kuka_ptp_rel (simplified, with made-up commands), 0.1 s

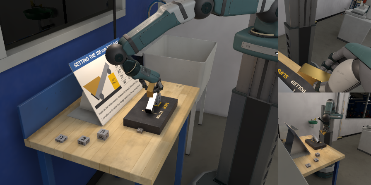R joints 27 79 43 104 -138, 495 -264 1074, -41 -24 -88, -50 87 -1, 19, tips 16 30 124, 22 64 125, 4 65 125. Torso joints 891. Base. Camera 1308 381 1596, -67 -58 -46, -66 75 2

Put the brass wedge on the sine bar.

PTP_REL {A1 -0.07, A2 0.11, A3 -0.19, A4 0.10, A5 0.07}
GRIP(4.6)
SET_base({forward -7.5, left 0.1, turn_left -1.68})
